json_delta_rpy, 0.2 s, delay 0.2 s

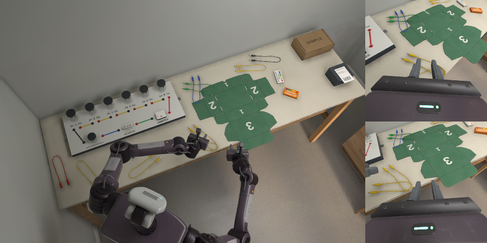R 670 -170 1004, 69 33 -64, 44 -90 0, 27. L 658 22 1000, 77 3 -64, 4 -100 0, 27. Base. Camera -51 -205 2612, 41 20 -89, 44 -90 0

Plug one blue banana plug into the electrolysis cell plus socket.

{"right": {"position": {"x": 0.9, "y": -0.5, "z": -0.7}, "rotation": {"roll": 0.0, "pitch": 0.2, "yaw": -0.1}}, "left": {"position": {"x": 0.8, "y": -0.5, "z": -0.6}}, "base": {"forward": 24.5, "left": -11.0, "turn_left": 1.9}}
